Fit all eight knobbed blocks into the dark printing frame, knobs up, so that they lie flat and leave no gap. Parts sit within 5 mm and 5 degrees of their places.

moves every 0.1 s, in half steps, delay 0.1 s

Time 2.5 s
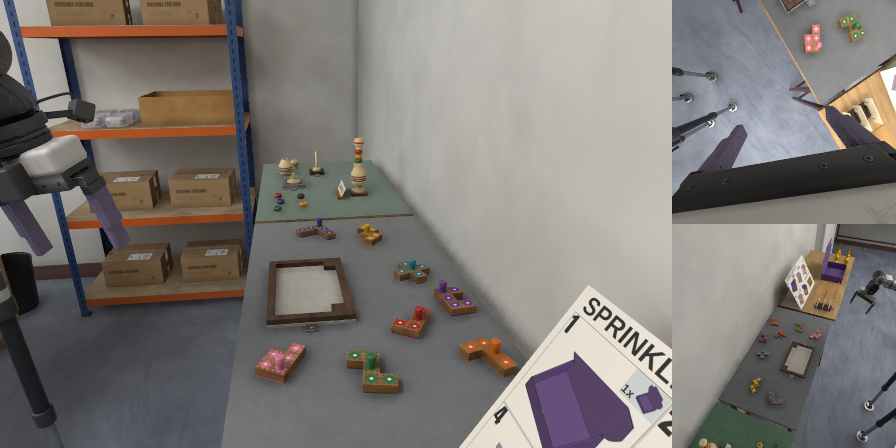C522 R422559379522597514596482477110e328536351

hold
B504499500
B516495500
B531490500
B544485500
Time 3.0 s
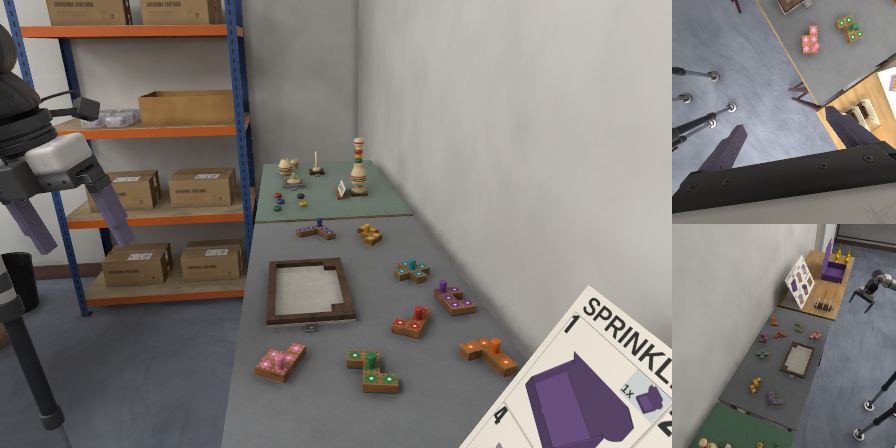C522 R426558379523596514595481477110e330536350

B552482500
B555481500
B553483500
B545485500
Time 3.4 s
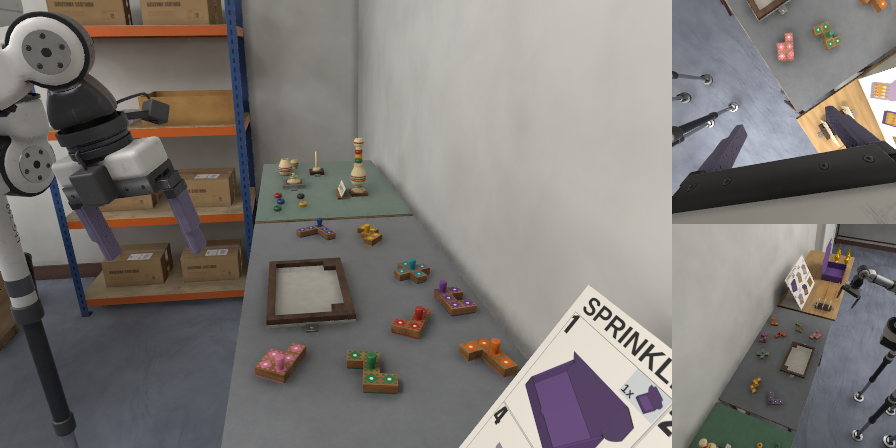C522 R449559375522596514596482477110e352536347

B533489500
B518494500
hold
hold
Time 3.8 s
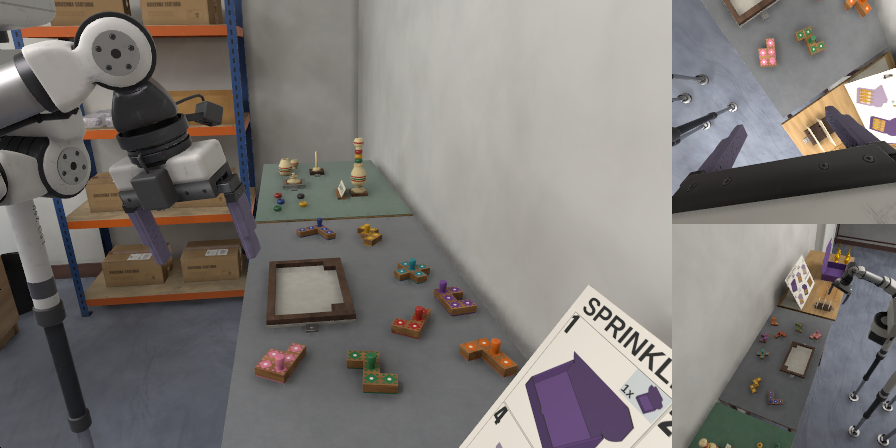C522 R463559373522597514596482477110e368536345

hold
hold
hold
hold
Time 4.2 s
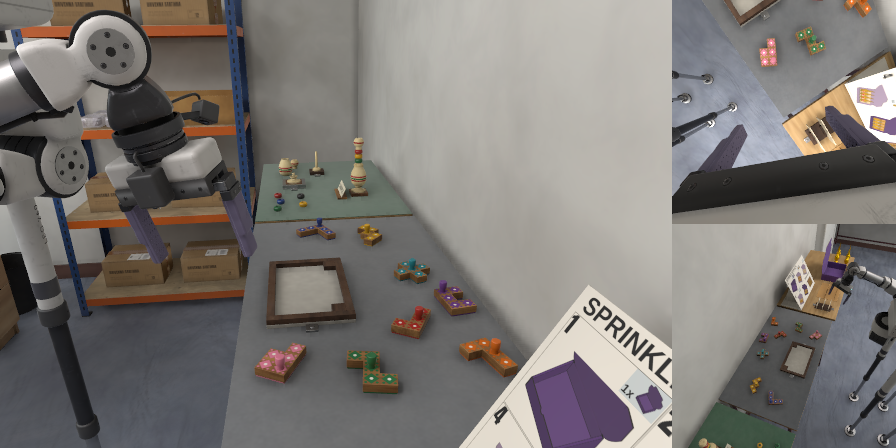C522 R462559373522597514596482477110e367536345

hold
R500502500
R503508503500506500500
R507520506502516499500
R512532511505526495500
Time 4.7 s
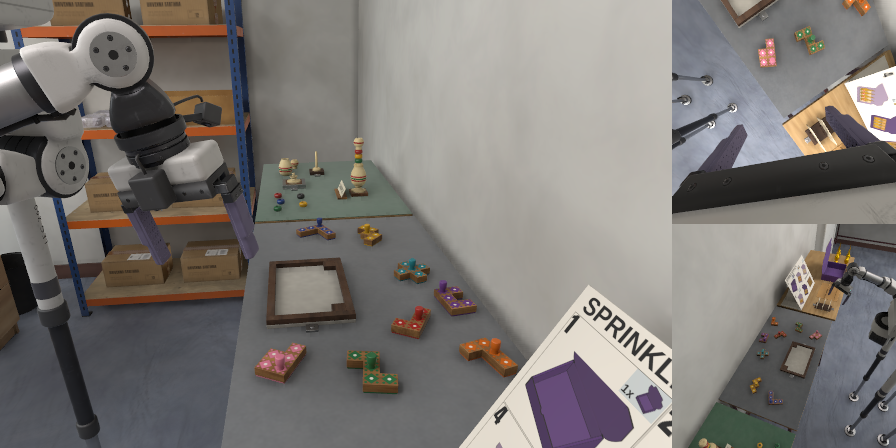C522 R462560374523596514595481474110e367536345

R516544518508536494500
R520550527510542492500e496530499
R521556534514546491500
R521558542519548490500
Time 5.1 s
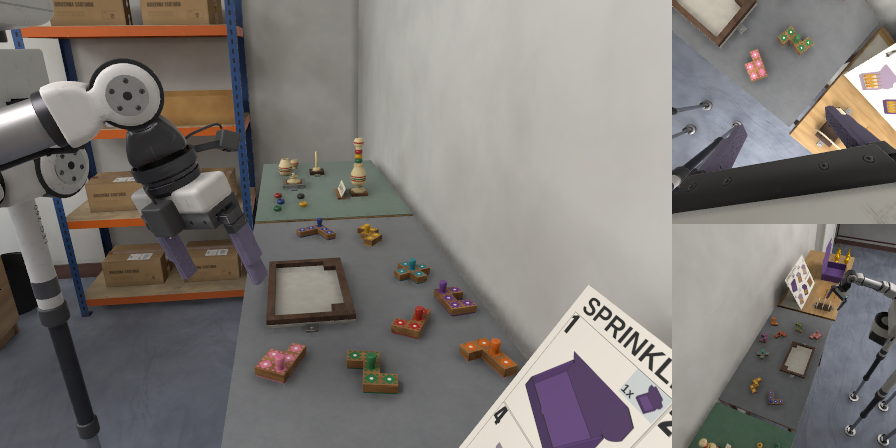C522 R466569378531594513583480448110e366540345

R517554549521550489500
R516548555524548487500
R513540559528542486500e486534505
R509532558528536488500e490530506
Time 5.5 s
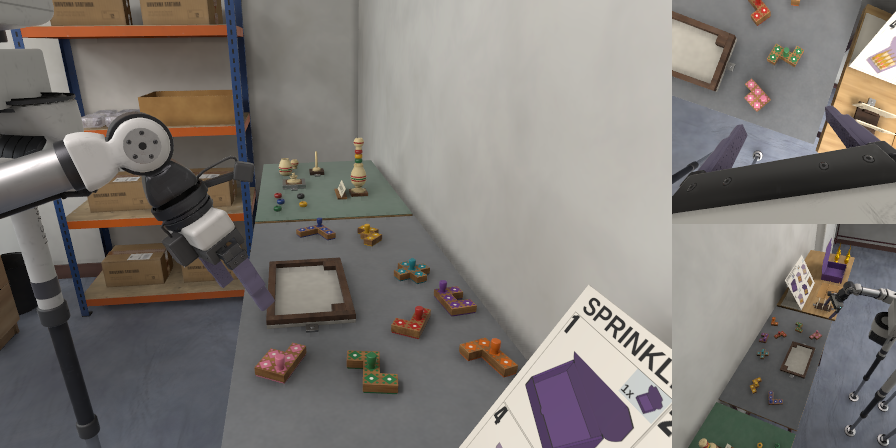C522 R470581389543589515558485420110e364549345

R505522555527530492500e489528502
R503516546522524493500e495526503
R503510532515516495500e496518501
R500504516509508496500e495508503
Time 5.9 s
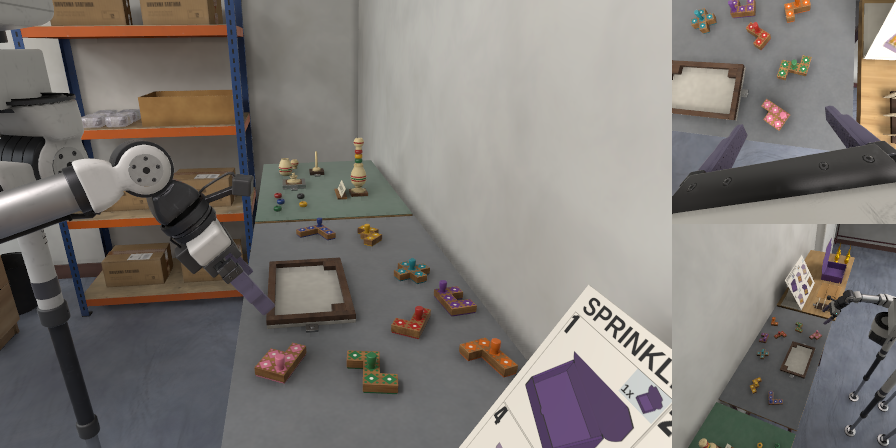C522 R471585400552583520540498408110e362555345

hold
hold
hold
Re502510500
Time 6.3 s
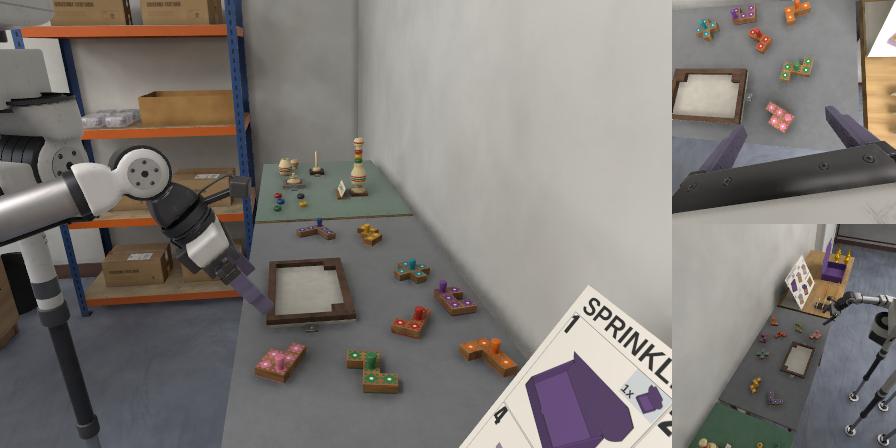C522 R471585401553582522538500407110e362556346

Re511544505
Re520576511
R501500502e525586514
Re528586519
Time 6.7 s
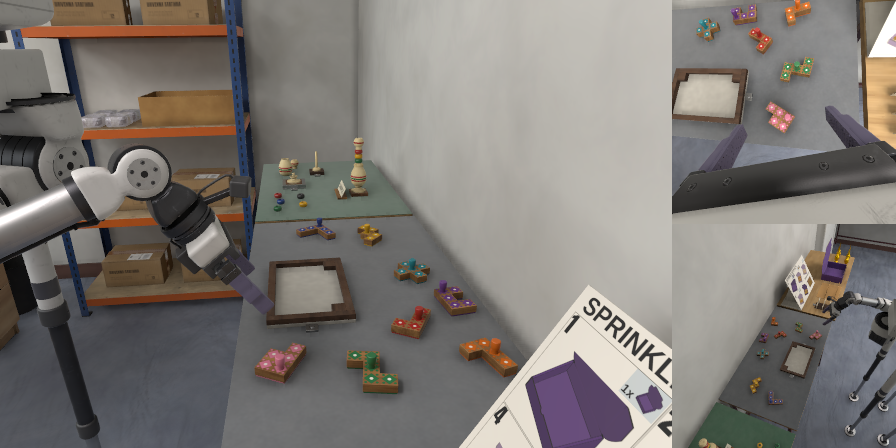C522 R471585401553582522538500408110e364564347

Re532582522
Re533578526
Re536576529
Re537572534
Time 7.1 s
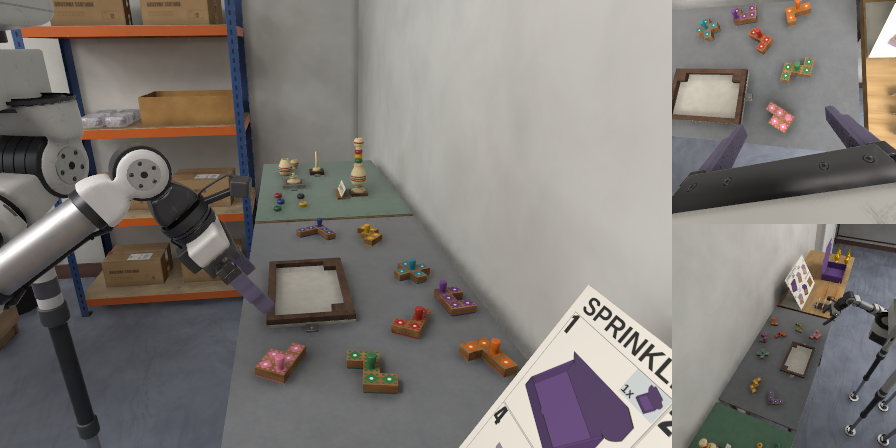C522 R471585401553582522538500408110e370582351

Re539568536
Re540564538
Re542560541
Re543556543
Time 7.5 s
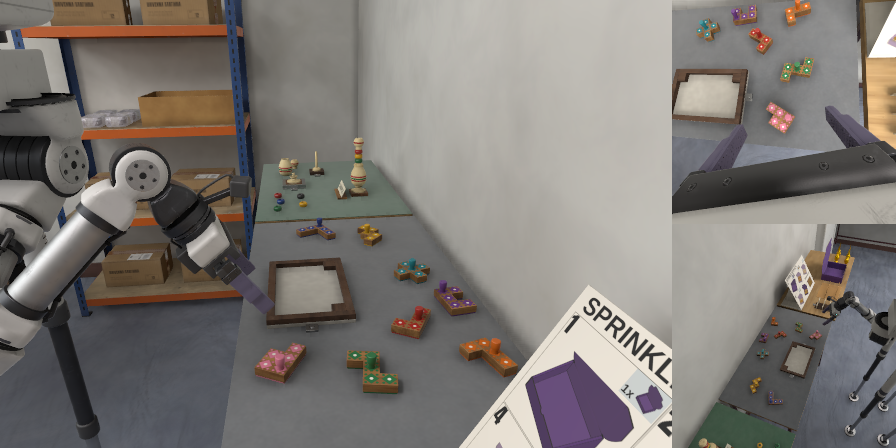C522 R471585401553582522538500408110e378597359

Re543550543
Re543546545
R500506502500500502460e531540540
R501528502500500502460e497532530
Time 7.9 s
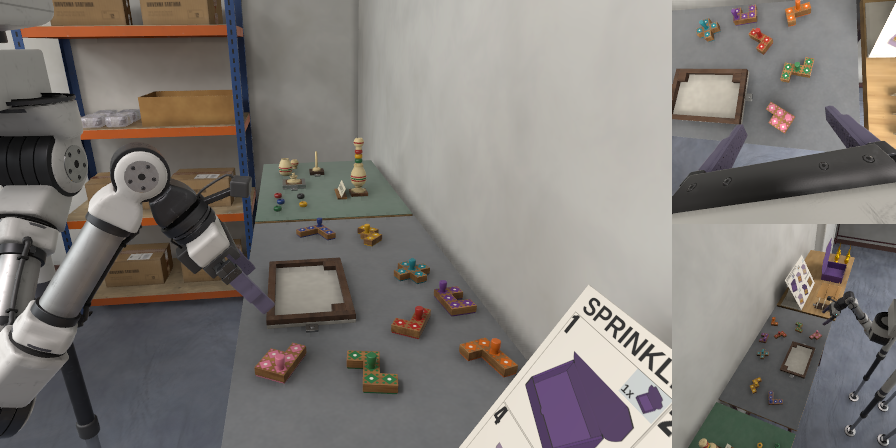C522 R471585401553582522538500408110e386608368

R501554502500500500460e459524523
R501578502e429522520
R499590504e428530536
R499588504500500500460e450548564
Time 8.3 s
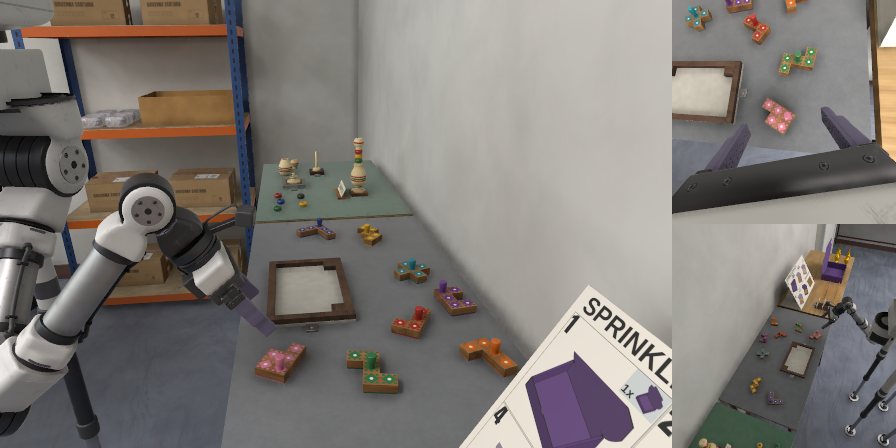C522 R471598401553582522538500407092e380614374

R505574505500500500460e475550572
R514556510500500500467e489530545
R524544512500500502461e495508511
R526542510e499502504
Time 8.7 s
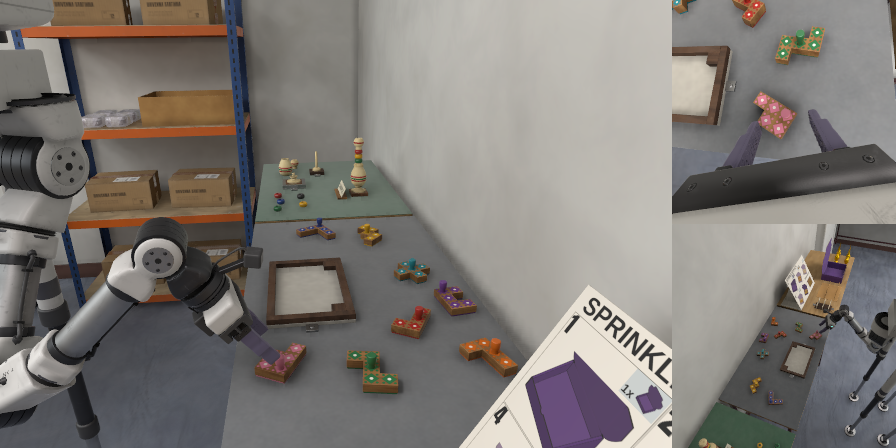C522 R473613403553582522538500408059e373623386

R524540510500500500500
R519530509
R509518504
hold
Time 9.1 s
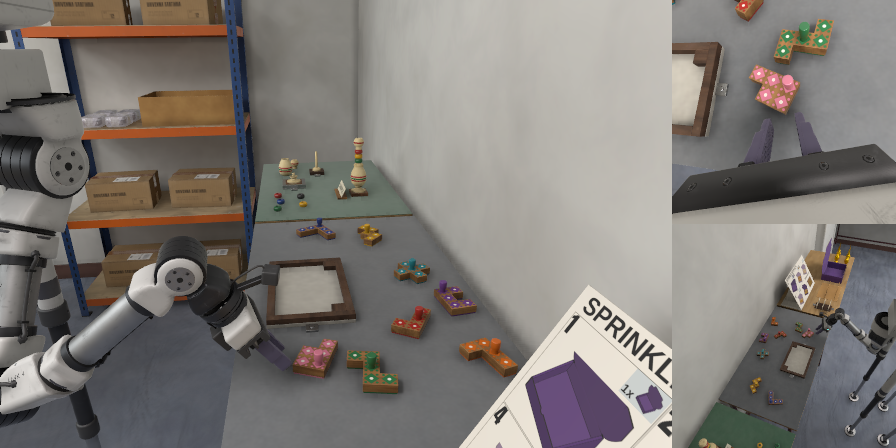C522 R478620405553582522538500408031e373624388

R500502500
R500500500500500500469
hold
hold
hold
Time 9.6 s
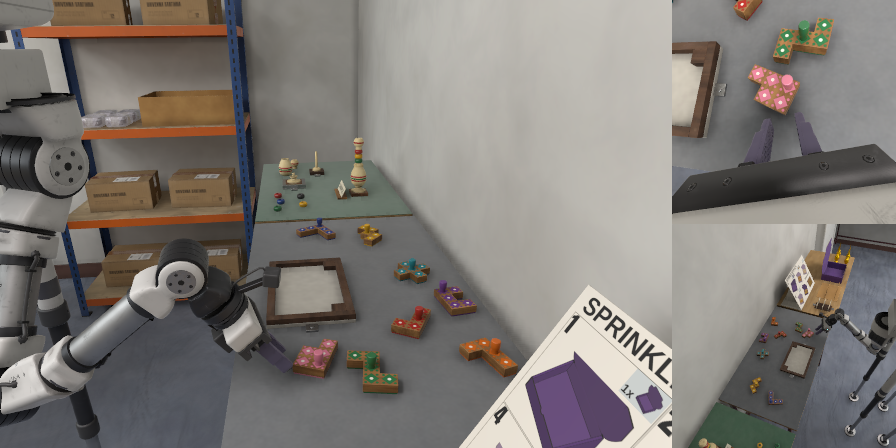C522 R478621405553582522538500407029e372624388

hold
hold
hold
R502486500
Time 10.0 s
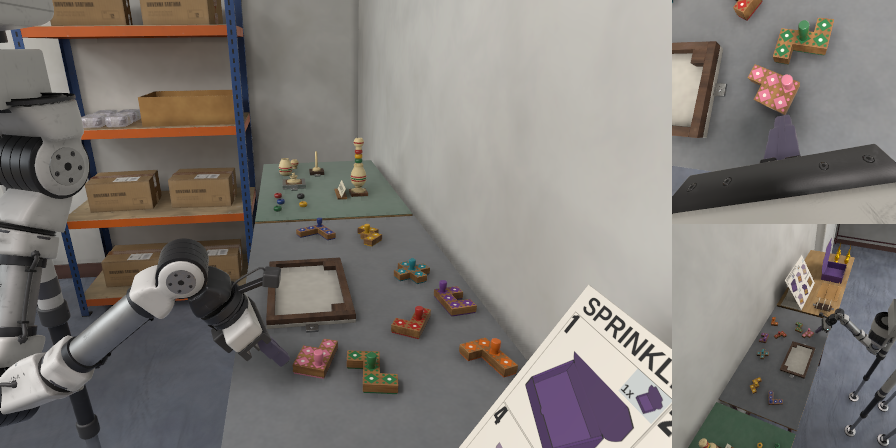C522 R478621405553582522538500407000e372624388

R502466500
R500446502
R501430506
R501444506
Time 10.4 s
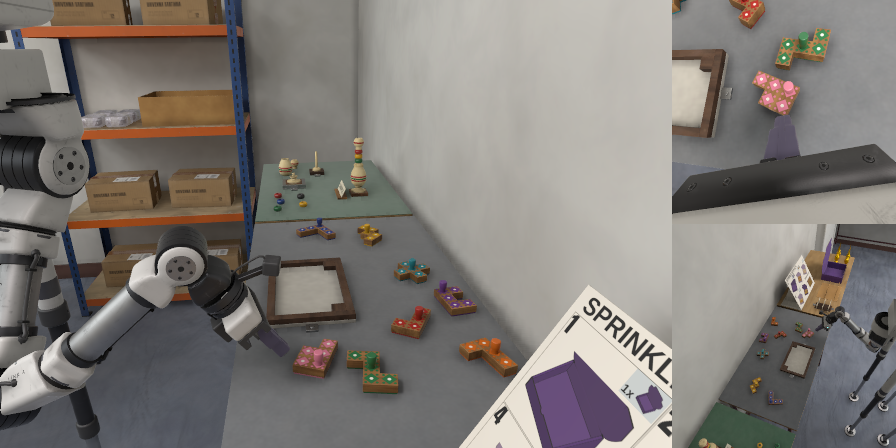C522 R478614405553582522538500407000e376621384

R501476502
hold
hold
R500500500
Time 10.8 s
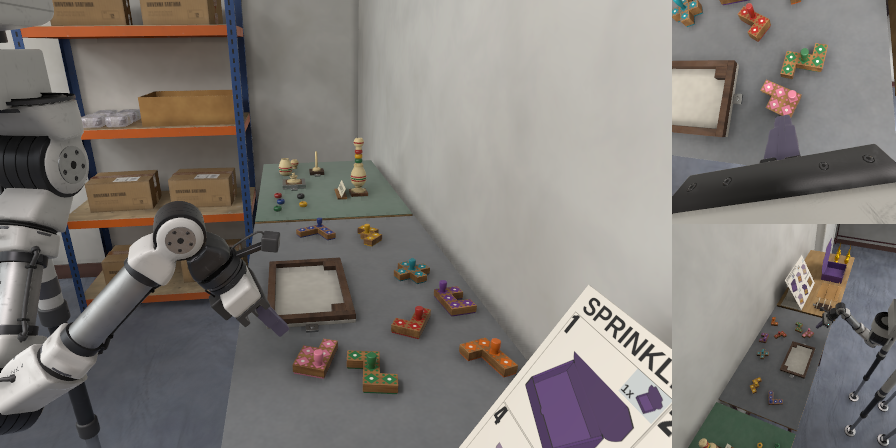C522 R478607406553582522538500408000e380618379

hold
R504498499500500500538
R514496493500502498500
R524496487503504497500
R526500486503504495500
